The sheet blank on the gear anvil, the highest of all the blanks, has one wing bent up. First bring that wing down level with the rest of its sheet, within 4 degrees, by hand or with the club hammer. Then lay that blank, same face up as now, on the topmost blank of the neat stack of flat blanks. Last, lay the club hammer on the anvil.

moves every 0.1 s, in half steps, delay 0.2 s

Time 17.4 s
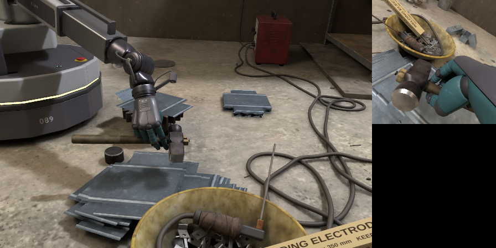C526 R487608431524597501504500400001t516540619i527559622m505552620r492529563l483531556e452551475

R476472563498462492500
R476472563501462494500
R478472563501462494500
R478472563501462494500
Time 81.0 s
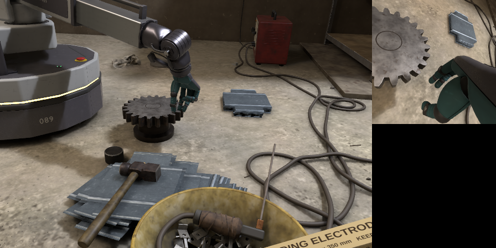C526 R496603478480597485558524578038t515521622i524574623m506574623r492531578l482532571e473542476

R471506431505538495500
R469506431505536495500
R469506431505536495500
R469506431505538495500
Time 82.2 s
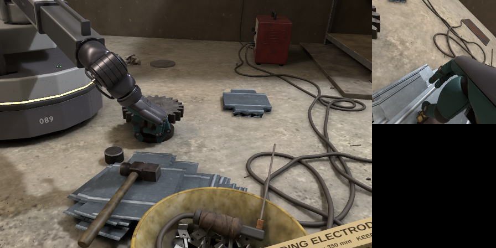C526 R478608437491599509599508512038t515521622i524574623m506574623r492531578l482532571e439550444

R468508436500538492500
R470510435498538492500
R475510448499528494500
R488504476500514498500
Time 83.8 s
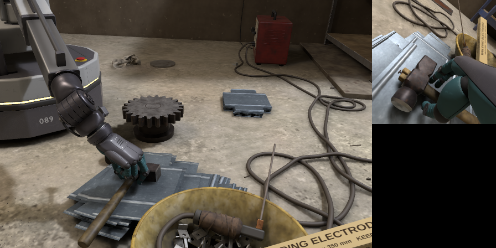C526 R469627418502599510597500475038t515521622i524574623m506573623r492531578l482532571e427568436

Rm500502501
hold
Rt500504500i500495500m500498501
R500498500t500505500i500494500m500496501
Rt500505500i500494500
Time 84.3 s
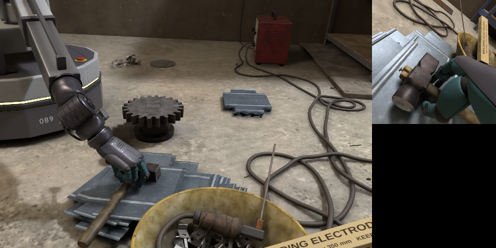C526 R469627417503600509597499475036t515522622i524573623m506572623r492531578l482532571e427568436

R500498502t500504500i500494500m500495500
Rt500504500i500494500m500494500
Rt500504500i500493499m500494500
Rt500504500i500494499m500494500
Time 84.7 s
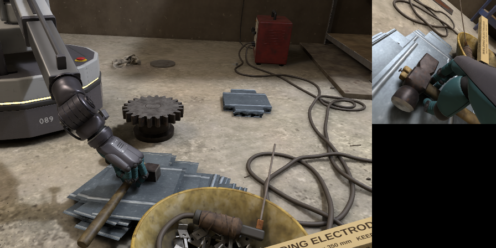C526 R469627418503600510597500475023t515528622i524564623m506566623r492531578l482532571e427568436

Rt500504500i500499500m500494500
Rt500499500i500501500m500494500
Rm500494500
Rt501511497i499494499m500496498r500500499l500500499
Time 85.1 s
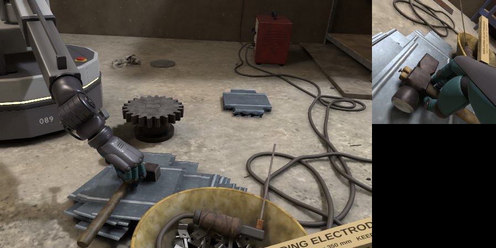C526 R469627418503600510597500475018t515529622i524563623m506559624r492531578l482532571e427568436

Rt503528489i498485496m499489494r500499496l501500497
Rt505541478i496479493m498482489l502499496
Rt506542476i496478492m498480488r500499496l502499496
Rt506542475i496478491m497480488r500499496l502499496
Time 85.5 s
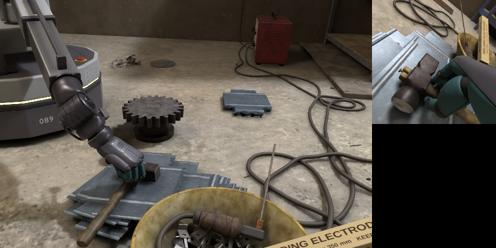C526 R469628418502599510597500475011t515532622i523559622m508556622r492530575l483531567e427568436

Rm496482490r500499496l501499496
Rt506540476r500499496l501499496
Ri491482493m498485492r500499496l501500496
Rt511538476m498485491r500499496l501500497
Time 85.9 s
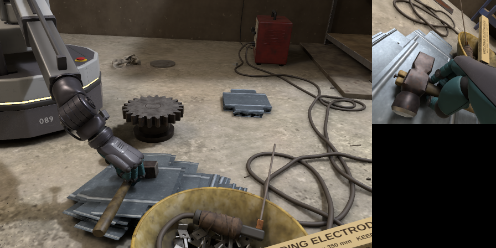C526 R469628418502599510597500475004t512535621i529554621m507553621r492529571l484530562e428568436

Rr500499496l500500498
R500494498t512538476i492481492r500499496l500500498
R500484498
R500474498
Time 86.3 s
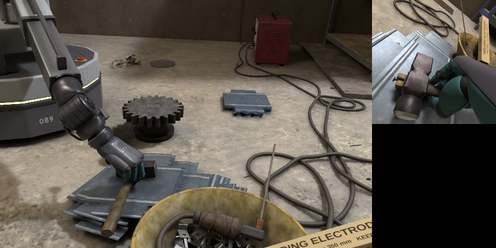C526 R469627418502599510597500475005t512535621i525557622m506554621r492528567l483530558e427568436

R500464500t513538476i495479491m499485492r500500497l500501499
R502460500502500500500
R502450500508500498500i496476490m499487493r499501498
R500436498513502495500
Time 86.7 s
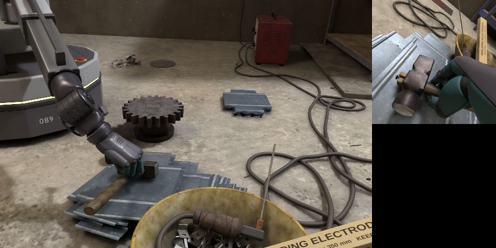C526 R469622418502600510597500475005t515535621i524559622m506551620r492528564l483531556e427563436

R498426499517500494500m499492495
R500430498519500495500t504537477i498474489m499493496
R500454498514500497500t502535479m500494497
R500478498
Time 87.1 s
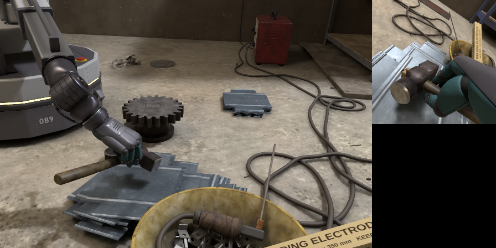C526 R469610418505598520597500475001t521538619i521561622m505548618r492529562l483531556e426554432

hold
hold
R500486545501494496500t500534479m498495497
R503480592502490491500
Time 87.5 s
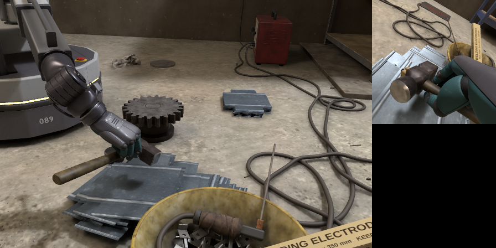C526 R469608418505597522597500475001t520538620i522559622m507548619r492529563l482531556e426552431

R505476616502486491500
R502476615502486491500
R502478613504486491500
R504478612504486491500t500534480m500496498
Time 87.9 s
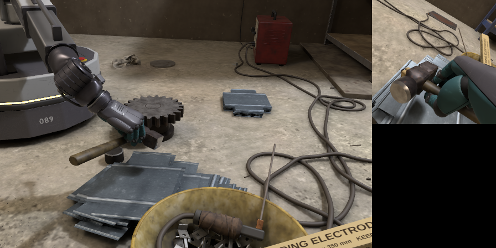C526 R469605442509597523599495485001t519538620i522559622m505548619r492529563l482531556e424551449

R504478612504486491500
R504478612506486490500
R502478611506486490500
R502478613504488491500t500534479m499497498
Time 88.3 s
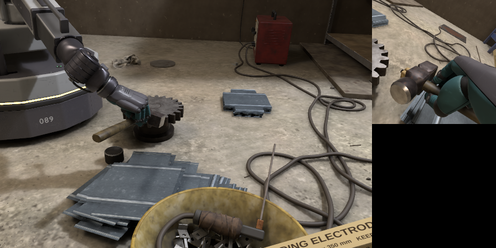C526 R470602466512596525599489495001t518538620i522559622m506548619r492529563l482531556e422549468

R504478612504486491500
R503478610506486492500
R503478610506486492500
R503478610506486492500
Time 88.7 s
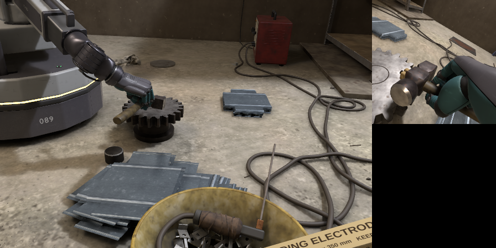C526 R471598490515595528598483504001t516538620i522558622m505549619r492529563l482531556e420548487

R503480608506488492500
R502484604506488492500
R504502585504490493500t501533480i497475489m501497499
R504522561505492495500
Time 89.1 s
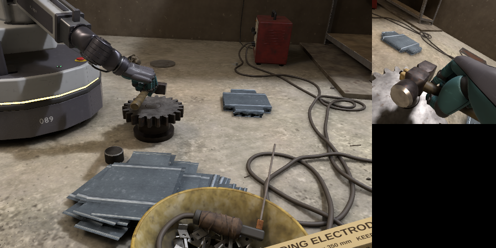C526 R472596513517593532597478513000t515538620i522558622m505549619r492529563l482531556e419547504

R503538532
R503544512
R500540500
R500530498
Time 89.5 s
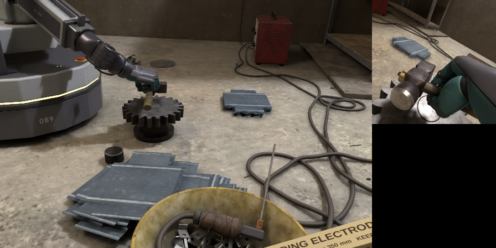C526 R473606520518593533596476515001t513537620i522557622m506549620r492529564l482531556e420555509

R498522499
R498518499
R498508499
hold
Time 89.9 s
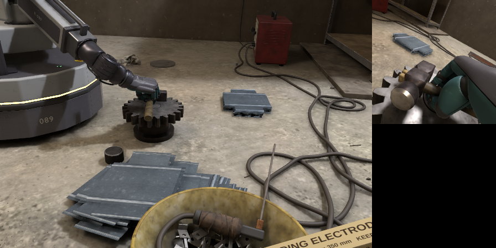C526 R472610520518592533596476515000t514538619i522557622m506549620r492529564l482531556e420560509

Rt503532482
hold
R500512502t502525488i498481493m499497499
R500510502t500509497i500494498m500499500
R500506502t500499500i499500500m500501500l500500499
R499490502l500500499
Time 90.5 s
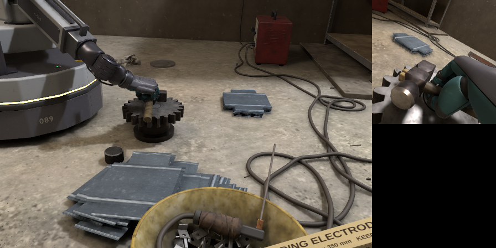C526 R472610519518593533596476515001t514538619i524558622m506549620r492529564l482531556e420560509

R499470502t500499500i499500500m500501500l500500501
R502452500i500501500m500501500l500500501
R503440497t502503498i500505500m500502499r500501500
R507428496t503502498i500508500m500508499r500500503l500500503
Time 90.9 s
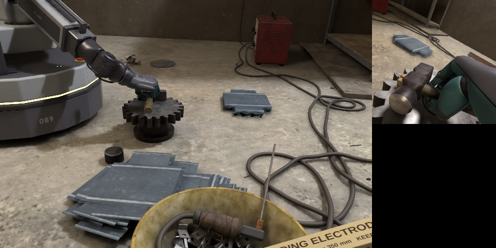C526 R473604520518592534596476515016t511526622i522560622m507555622r492529564l482531556e420556509

R513418495t504501498i501512500m500516499r500500503l501499507
R519412493t503495500i501513501m500520500r500501509l501501510
R521408493t501489502i501512501m500515502r500501506l500501505
R521406493l501500505
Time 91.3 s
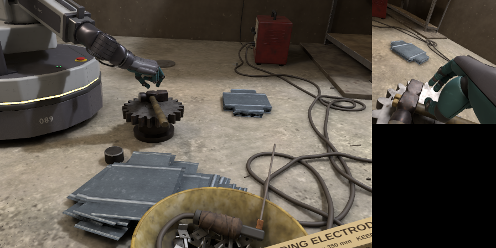C526 R476586518518592534596476515036t515524621i523574623m507574622r492530571l482531564e421542509

R521412493i500503500r500501503l500500505
R513446495i500499499
Ri500498500r499501503
Ri500499500r499501503l500501502
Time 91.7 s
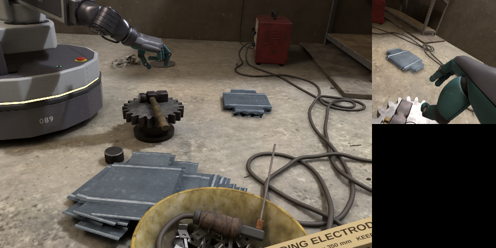C526 R479571517518592534596476515046t515517622i524578623m507578623r492531576l482531569e424528507

hold
Rr500500501
Rl501501501
hold
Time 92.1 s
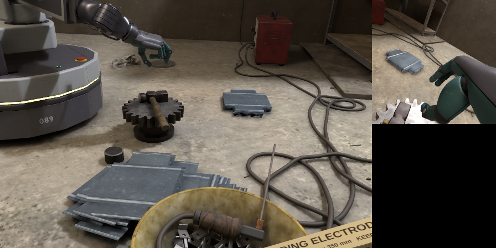C526 R479571517518592534596476515046t515517622i524578623m507578623r491532578l481532570e424528507

hold
hold
hold
hold
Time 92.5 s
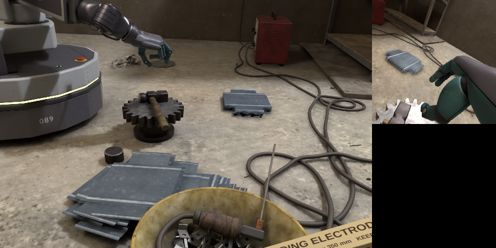C526 R479571517518592534596476515046t515517622i524578623m507578623r491531579l482532570e424528507

hold
hold
hold
hold
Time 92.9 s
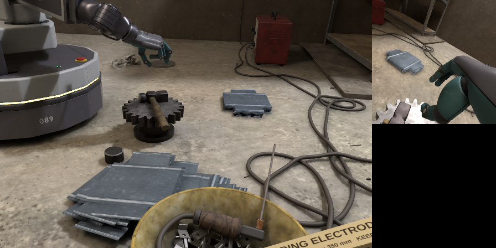C526 R479571517518592534596476515046t515517622i524578623m507578623r491531579l482532570e424528507

done
